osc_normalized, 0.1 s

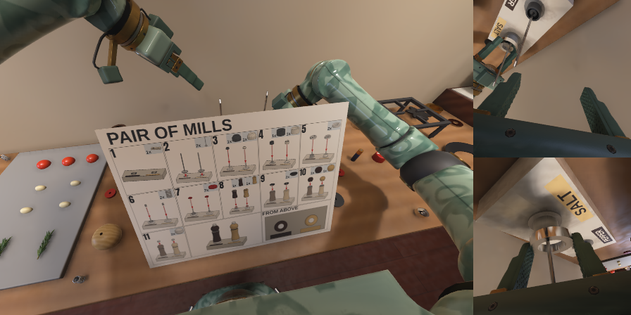R 555 -164 82, 20 57 -79, -94 33 0, 51. L 570 40 250, 36 -49 -80, 81 59 0, 79. Base. Head -9 51. Camera 165 -13 432, 62 -10 -77, -16 -99 0

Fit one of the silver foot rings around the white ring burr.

[0.016, -0.002, -0.019, 0.000, 0.000, 0.000, 0.25, 0.000, 0.000, 0.000, 0.000, 0.000, 0.000, -0.44, 0.000, 0.000, 0.000, 0.000, 0.000]
